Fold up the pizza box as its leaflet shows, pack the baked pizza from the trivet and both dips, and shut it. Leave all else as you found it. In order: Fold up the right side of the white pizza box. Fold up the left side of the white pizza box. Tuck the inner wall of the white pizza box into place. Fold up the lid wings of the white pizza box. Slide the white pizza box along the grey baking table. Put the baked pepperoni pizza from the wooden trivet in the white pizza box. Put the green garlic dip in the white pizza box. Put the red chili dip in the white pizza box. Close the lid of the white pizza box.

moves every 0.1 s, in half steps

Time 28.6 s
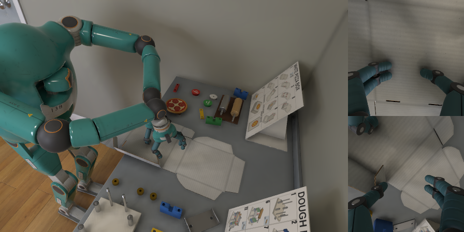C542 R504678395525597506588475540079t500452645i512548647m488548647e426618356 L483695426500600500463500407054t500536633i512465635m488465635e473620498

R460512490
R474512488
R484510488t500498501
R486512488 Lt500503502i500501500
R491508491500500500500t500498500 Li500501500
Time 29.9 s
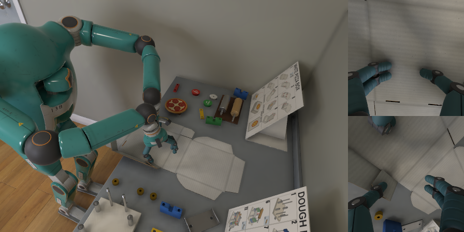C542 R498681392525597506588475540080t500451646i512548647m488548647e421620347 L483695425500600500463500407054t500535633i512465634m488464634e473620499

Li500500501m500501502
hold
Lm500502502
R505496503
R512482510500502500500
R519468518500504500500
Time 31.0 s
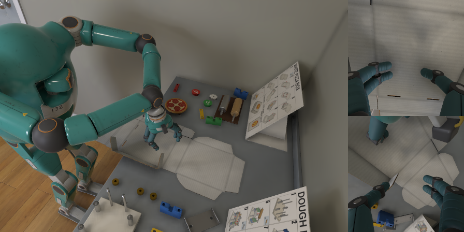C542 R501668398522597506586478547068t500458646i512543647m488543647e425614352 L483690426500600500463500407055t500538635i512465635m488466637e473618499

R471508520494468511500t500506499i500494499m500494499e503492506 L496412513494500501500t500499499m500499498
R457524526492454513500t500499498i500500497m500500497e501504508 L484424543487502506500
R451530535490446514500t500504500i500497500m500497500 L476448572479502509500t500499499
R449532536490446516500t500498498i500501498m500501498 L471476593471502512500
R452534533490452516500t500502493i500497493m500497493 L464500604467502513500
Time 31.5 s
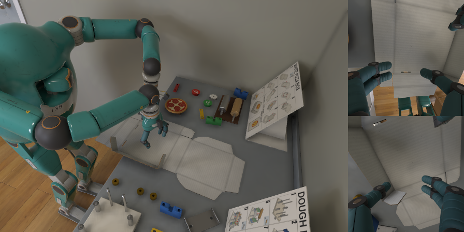C542 R488674406507600504559492580065t500459644i512540645m488540645e426614355 L478675442493598482463481409055t500536634i512465635m488465635e470609522

R463530525492460511500i500497493m500497493 L465506606467502513500
R471540520495468509500t500504493i500497493m500497493 L468516600469504512500
R478560515497478508500t500503495i500497495m500497495 L474540585475504512500
R485572508497486507500 L484562561481502509500
R492570503t500503501i500498500m500498500 L496574527
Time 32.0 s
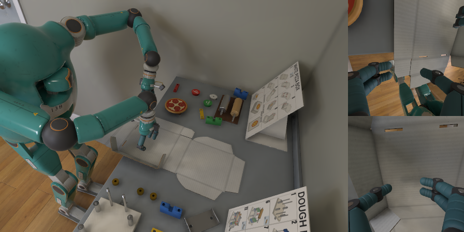C542 R482688410500600500539500592054t500464634i512535635m488535635e427620359 L471684463483590460465456417055t500536634i512465635m488465635e453609552

R500560500500498500500t500505502i500495499m500495499 L501576504
R502550500t500499500i500501500m500501500 L499572494e512534484
R500538500t500499499i500500499m500500499 L496556486
R498524500t500497499i500503500m500503500 L487528464
L481500454504500499500
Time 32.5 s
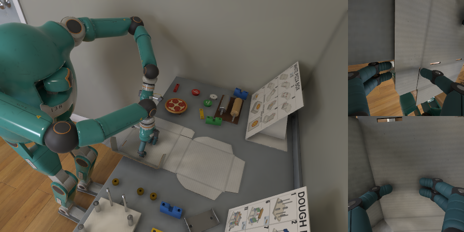C542 R482695410500600500539500592051t500465632i512533634m488533634e426625361 L468697457483590460465456417055t500536634i512465635m488465635e455617549

Rt500498501 L489470467510500497500
Ri500503501m500503501 L498454486511500494500
L496450488
Ri500504502 L495452482i500502499
Rt500499502m500504503 L492456473i500504498
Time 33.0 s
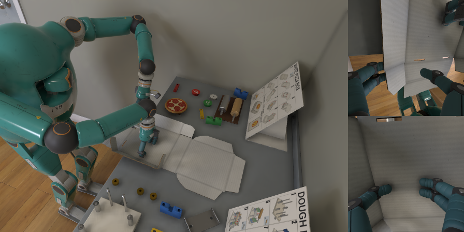C542 R482695410501600501539499592052t500464632i512533633m488533633e426626360 L467687453485592465464462415057t500536634i512461636m488463636e458614545

Ri500505503m500505503 L487464465m500502499
Rt500499502 L486472458i500507498m500503499
Ri500506503m500506503 L483480454i500508497m500504499
Ri500506503 L483490452i500509497
Ri500506503m500506503 L484500458i500509497m500505498e519506465
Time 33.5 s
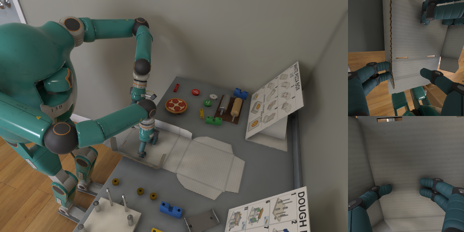C542 R482695410500600501539499592052t500465632i512534634m488534634e426626360 L462682442485593466464463415057t500536634i512462635m488463635e463615538

Rt500499502 L490502475500500500500i500509498
Rt500499501i500506503
Rt500499501i500507503m500506503 Lm500503500
Rm500507503
Rt500499501 L499506492i500506499
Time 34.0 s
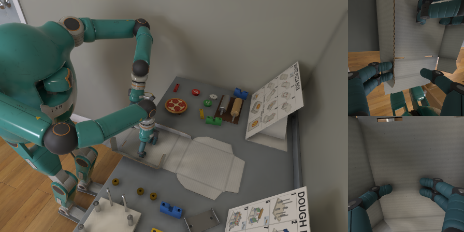C542 R482695410501600501539498592052t500465632i512534634m488534634e426626360 L461682441486593466464463415053t500536634i512466634m488466634e464615535

Rt500499500 L493514479
Ri500508504 L493514481
Rm500508503 L505500509i500505500
L516490542i500504500m500501500
Rt500499500 L522496566i500502501m500499501
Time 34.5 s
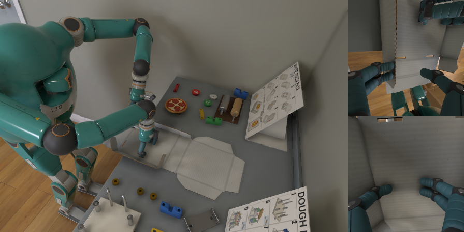C542 R482695410501600502539498592052t500465632i512534635m488534635e426626360 L462681444486593465463463415051t500537634i512470633m488467634e463614537

Rt500499500 L512508567i500500501m500498501
Rt500501500i500508504m500508503 L492516546i500498501
Rt500501500i500509504 L473514520i500497501
Rm500509503 L457504496i500496501
Rt500499501 L454496478i500497500
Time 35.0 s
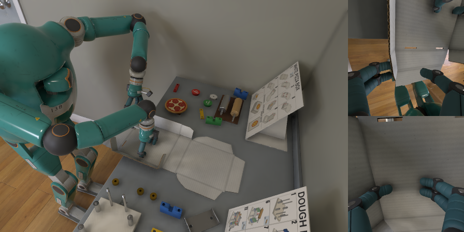C542 R482695409501600502539497592052t500465632i512535635m488535635e426626359 L456683451485593465464462415054t500536634i512465635m488465635e458613545

Rt500499502 L468490458
L489490449
L510492446e529508449
Rt500498502i500510503 L527494452
L539496462i500503499
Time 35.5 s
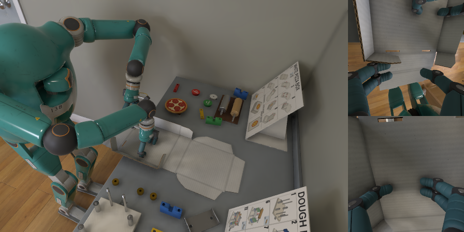C542 R482695409501600502539498592052t500466632i512535635m488536635e426626359 L456681438485593466464463415055t500536634i512463635m488465635e464615535

Rt500497502 L531494479i500504499
L502484502
Rt500496503 L481474523500500500500i500502500
Rt500495503 L491462538
L524462541t500501501i500499502m500498501
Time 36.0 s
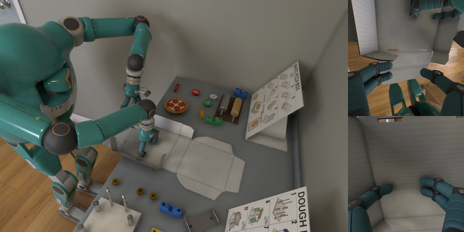C542 R482695410501600502539498592054t500465633i512536635m488537636e426626360 L457674442486593465464463415053t500537634i512466634m488465635e464612537

L567476531i500498502
Rt500495502i500508502m500506501 L598490520500498502500i500497503m500498502
L611496512502496502500t500500501
Rt500494502m500505501 L608498505502490500500t500501502
Ri500507502 L602498491504480497500e518500467
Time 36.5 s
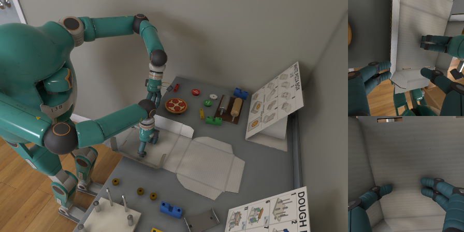C542 R482695410501600501539498592055t500465633i512536635m488538635e426626360 L483672446487593466469463412058t500538636i512463638m488463637e463610537

Rt500494503m500504501 L596500478506470497500t500502503i500498503m500498503e524498454
Rm500503501e501502506 L598500468506462497500
L598502462506458497500t500503505i500496506m500496506
Rt500494503m500502501 L601500457508456497500i500497504
Ri500506502 L599504458510456497500t500504505i500496505m500496505
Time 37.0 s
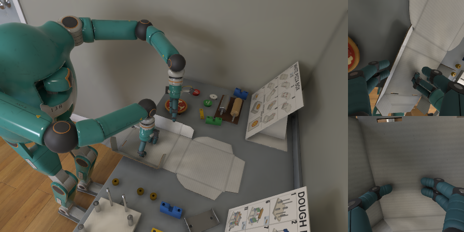C542 R482695410501600501539499592055t500465633i512536635m488538635e426625360 L509672436501595470502470405067t500542642i512458644m488458644e470611521

Rm500501501 L601502457508454497500t500503504
L594502462507458495500t500504502i500497502m500496502
Rm500500501 L578502469505466495500t500503501i500498501m500498501
Rt500494504m500500501 L561510475506474497500t500504501i500497501m500497501
Ri500505502 L546530481504480497500i500497500
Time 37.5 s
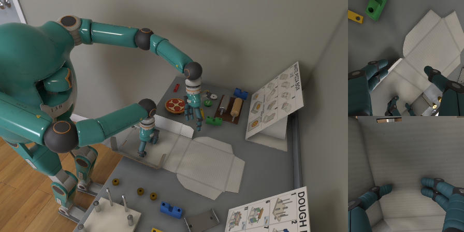C542 R482695410501600501539499592055t500464633i512536635m488537635e426625361 L530673427512597478531475408078t500548646i512453647m488453647e473611498

Rt500494504m500499501 L532548483502486498500
Ri500505501 L520558487
Rm500499500 L509548480
Rt500494503i500504501m500499500 L501520464
Rm500498500 L491496451
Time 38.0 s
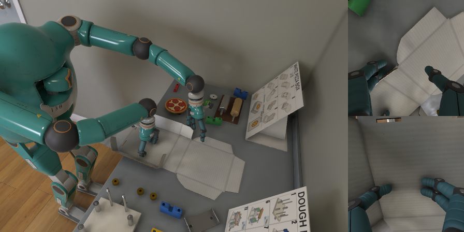C542 R482695410500600500539500592056t500464634i512537635m488536635e426625361 L533682420513597479534475409081t500549646i512452647m488451647e472617486

Ri500503501 L477484451
Ri500502501 L463482465
Rt500494504m500498500 L451482483
L445486500m500501499
Ri500501501 L446494516
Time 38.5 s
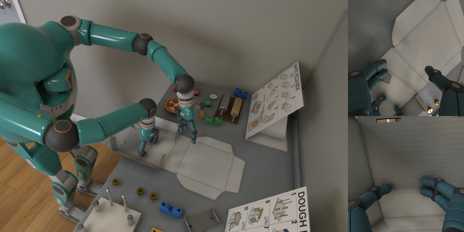C542 R482695410500600500539500592055t500464634i512537635m488535635e426625361 L521678415514597479534475409080t500549646i512452647m488454647e473614490

L449502525
Ri500500501 L451508527
L459512524
L473512520m500498500
Ri500499501 L482512517
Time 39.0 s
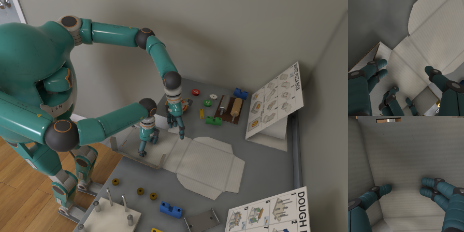C542 R482695410500600500539500592055t500464634i512537635m488535635e426625361 L510680422513597479534475409080t500549646i512452646m488452646e473613503

Rm500499499 L488512516500500500500
L492510511
Rm500501500 L497506507
Rt500495504i500498500
hold
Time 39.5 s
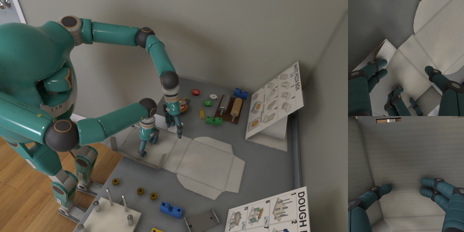C542 R482695410500600500539500592055t500464634i512536635m488535635e427624361 L508681424513597479535475409080t500549646i512453646m488452646e473613506

hold
Ri500498500 Li500498500
Ri500498500
L504504499
Ri500498500
Ri500498500
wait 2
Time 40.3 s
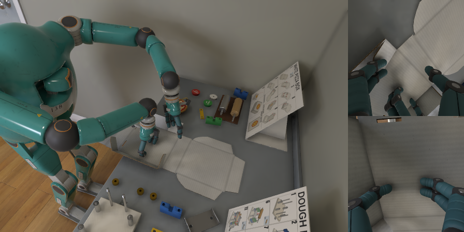C542 R482695410500600499539501592054t500464634i512535635m488535635e427624362 L508681424513597479535475409080t500549646i512452646m488452646e473614506

Rt500494503 L508484489
L516466482
Rt500495503 L519452479
R497516496 L518448485502502502500i500500501
R497498496 L507456503514520502500i500501500
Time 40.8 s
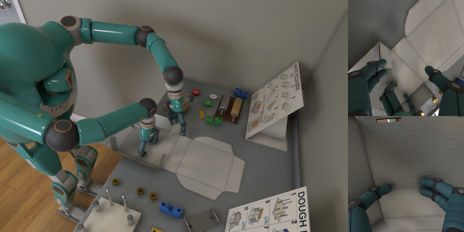C542 R482695410500600500539500592054t500464634i512534635m488535635e427625361 L512672421513597480534476409081t500549646i512451647m488452646e473609502

R497472496 L495472523529540504500i500501500
R497438496i500501500 L485494536537554505500
R495412497506500497500t500502499 L478510544541560504500
R481414480521500491500t500504497 L472520546543560504500
R464426461538500484500e440486379 L474526544541558504500
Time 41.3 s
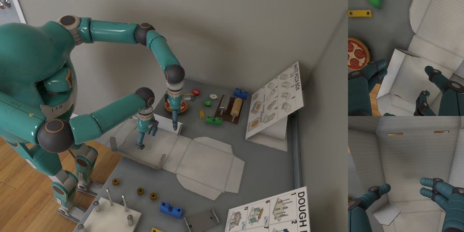C542 R480679409503600507539493592056t500462635i512535635m488535635e424618352 L508670432508599508487509401080t500549646i512452647m488452646e474605496

R447450441554500480500 L479548533533546505500
R436468436561500477500 L485572520523532503500
R425482442563500475500 L488576504512516502500
R417486459557498476500 L490566489
R408496491538498484500 L492556485500500500500
